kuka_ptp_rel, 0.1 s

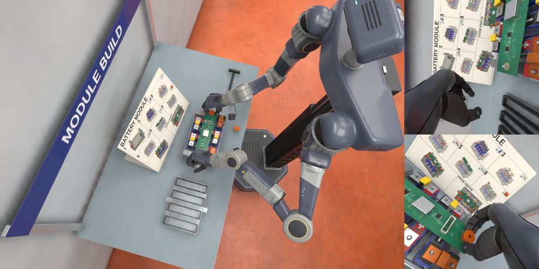R joints -11 9 -31 107 -23 -89 46, 420 -33 137, 1 0 -100, 99 -15 1, 22, tips 16 27 125, 24 62 125, 6 65 126, -10 43 56, -22 42 51. L joints 73 67 -109 112 20 -47 6, 501 258 182, 43 42 -80, -70 71 0, 13, tips 16 -27 125, 15 -66 125, 6 -43 74, -10 -40 66, -21 -39 60. Torso joints 730. Base. Camera 510 481 1244, -4 -33 -94, -100 -3 5

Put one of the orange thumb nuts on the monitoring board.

R: PTP_REL {A1 -0.05, A2 0.03, A3 -0.05, A4 -0.09, A5 -0.03, A6 0.02, A7 0.11}
R: GRIP(27.4)
R: SET_thumb({thumb_x -0.3, thumb_y -1.5, thumb_z 0.1})
R: SET_index({index_x 0.1, index_y 1.6, index_z 0.1})
R: SET_middle({middle_x 0.1, middle_y 1.6, middle_z 0.1})
L: PTP_REL {A1 0.05, A2 0.01, A3 -0.02, A4 0.00, A5 0.02, A6 0.06, A7 -0.02}
L: GRIP(13.2)
